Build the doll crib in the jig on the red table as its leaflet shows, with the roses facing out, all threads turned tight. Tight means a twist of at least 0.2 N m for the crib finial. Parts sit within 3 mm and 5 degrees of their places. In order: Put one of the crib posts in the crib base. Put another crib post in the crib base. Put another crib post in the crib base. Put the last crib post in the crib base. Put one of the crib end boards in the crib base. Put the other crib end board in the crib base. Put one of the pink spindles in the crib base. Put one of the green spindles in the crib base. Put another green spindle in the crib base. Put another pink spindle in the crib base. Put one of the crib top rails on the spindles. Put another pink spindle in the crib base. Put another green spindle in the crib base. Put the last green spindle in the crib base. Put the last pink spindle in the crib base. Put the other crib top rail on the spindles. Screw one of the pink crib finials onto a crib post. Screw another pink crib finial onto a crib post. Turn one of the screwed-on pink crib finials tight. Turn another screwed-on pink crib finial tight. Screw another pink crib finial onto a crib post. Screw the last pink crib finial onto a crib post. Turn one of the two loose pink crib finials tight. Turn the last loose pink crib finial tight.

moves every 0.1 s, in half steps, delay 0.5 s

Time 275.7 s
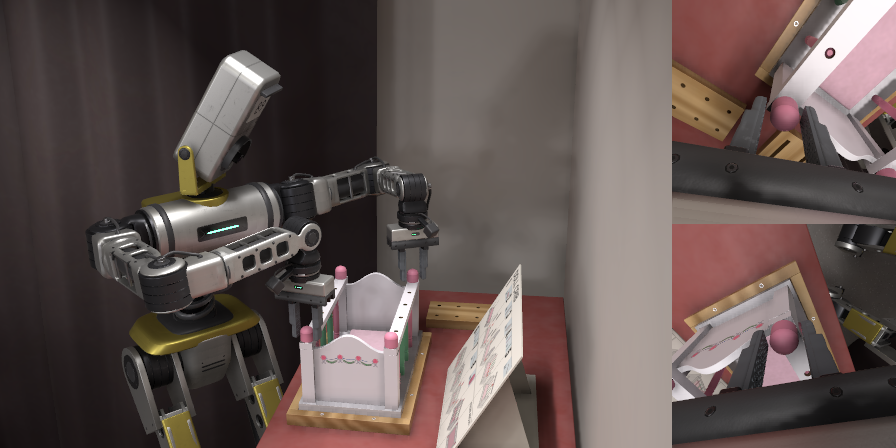C519 R476695638501600500402501521035e419646594 L535695710500600500409500459036e516653779

R500500500500386500500 L500500500500386500500
R500500500500388500500 L500500500500386500500e502502499
R500500500500402500464 L500500500498402501464
R500500500500478500500 L500500500498480501500
R500500500500556500500 L500500500500556500500
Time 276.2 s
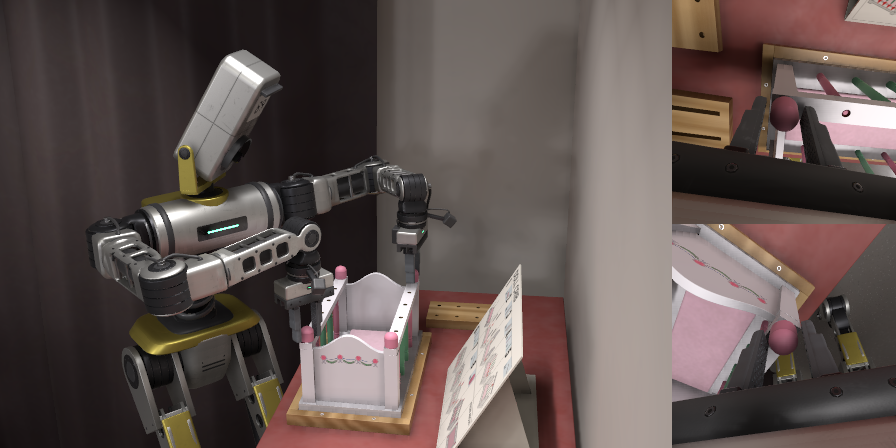C519 R476695638501600500433501426035e419647594 L534695710500600500490500400036e516653779

R500500500500560500500 L500500500500560500500
R500500500500526500500
hold
hold
hold
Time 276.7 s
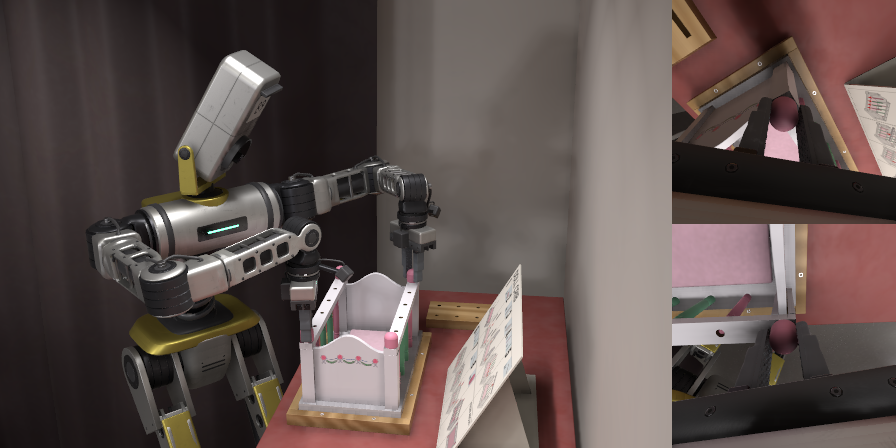C519 R476695638501600500486501401025e419648594 L534695710499600500548500412026e516652779

hold
R500500500500546500500 L500500500500546500500e500506500
R500500500500592500500 L500500500500594500500
R500500500500612500500 L500500500500612500500
R500500500500612500500 L500500500499612498500e499504498
R499500498501612502500 L500500500499614498500
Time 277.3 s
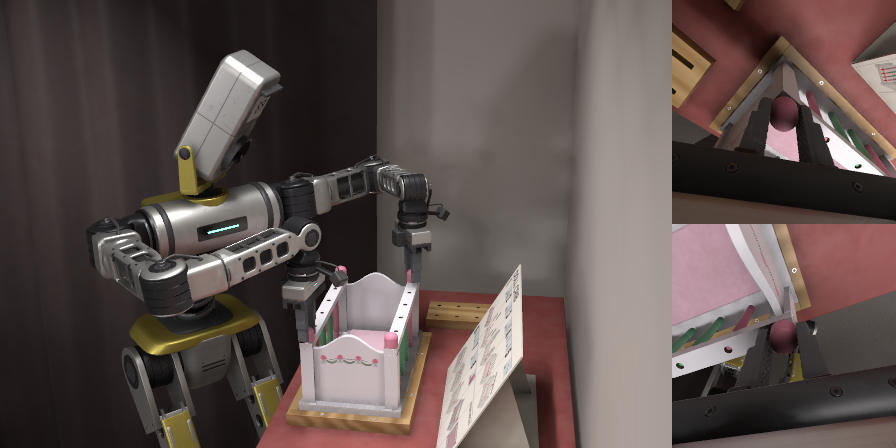C519 R476695638501600500467501406025e419647594 L534695710499600500530500405026e516652779

R499500498503614500500 L500500500500614500500
R499500498500614500500 L500500500502614499500e502502499
R499500498500614500500 L501500502502614499500
R499500498500614500500 L501500502500612500500
R499500498500614500500 L501500502500612500500e500500500
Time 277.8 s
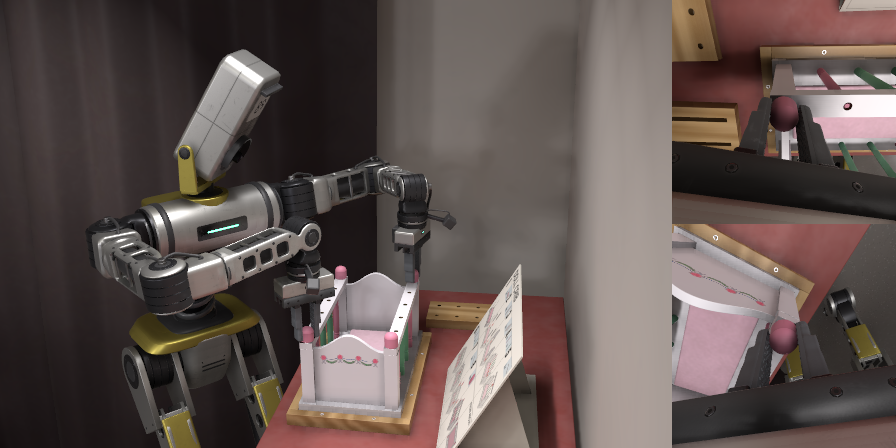C519 R476695638501600500404501472025e419647594 L534695710499600499439499421026e516653779

R499500498501614502500 L501500502500614497500
R499500498501614502500 L501500502500614497500e499506498
R499500498501614502500 L501500502502612499500
R499500498501612502500 L501500502500612500500
R499500498501612502500 L501500502500614500500e500502500
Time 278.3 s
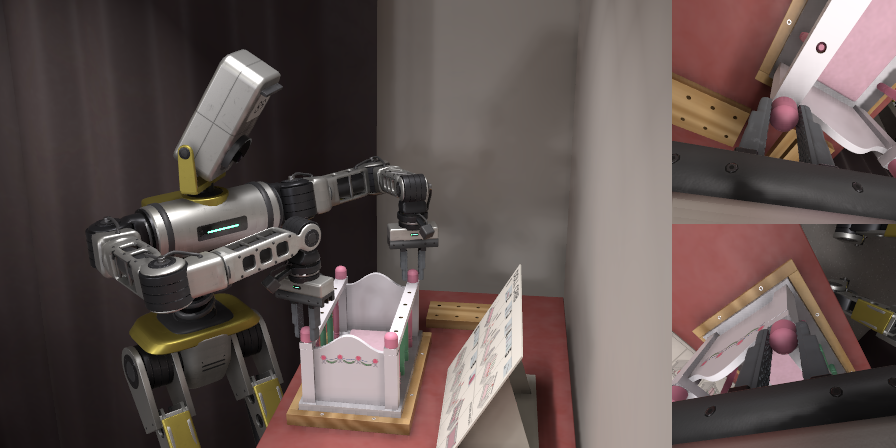C519 R476695638501600500428501569025e419646594 L534695710499600500401499512026e516653779

R497500500503614500500 L501500502499614498500
R497500500502614499500 L501500502500614497500
R497500500500614500500 L503500500500614497500e498502501
R500500500501614502500 L503500500500614500500
R500500500503614500500 L503500500500612500500
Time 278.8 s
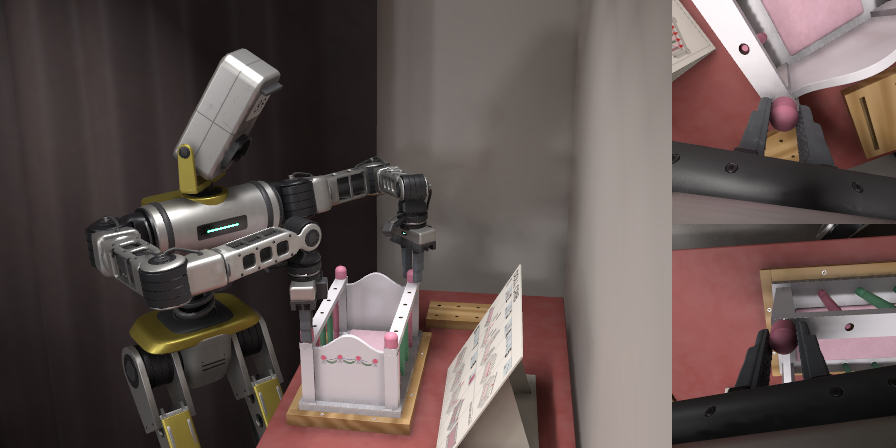C519 R476695638501600500523500597025e419644594 L534696710499600500461500592026e516653779

R500500500503612500500 L503500500499612498500e498504501
R498500501501612502500 L502500499499598498510
R500500500500614500500 L502500499500522500500
R500500500500598500510 L500500500500438500500
R500500500500520500500 L498500501500394500500e498504501
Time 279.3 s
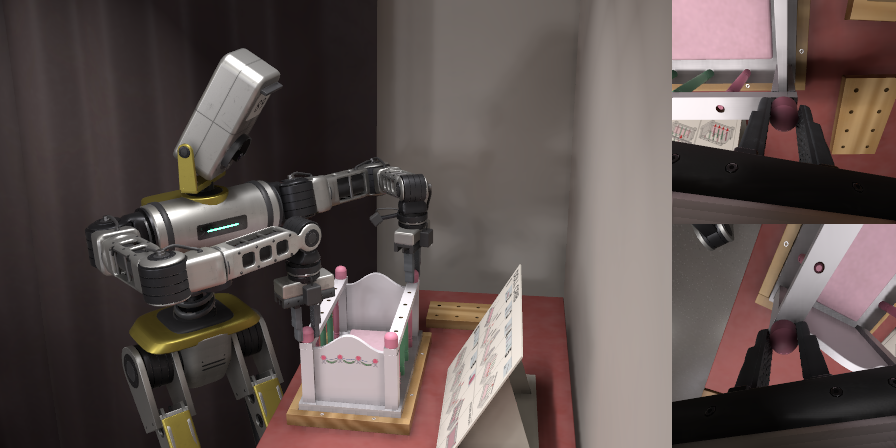C519 R476695638501600500596499528025e419643594 L534696710499600500560501580026e516653779

R500500500500438500500 L500500500500386500500
R500500500500396500500 L500500500500386500500
R500500500500386500500 L500500500500386500500
R500500500500386500500 L500498500500388500500e500502500
R500500500500386500500 L500500500500388500500
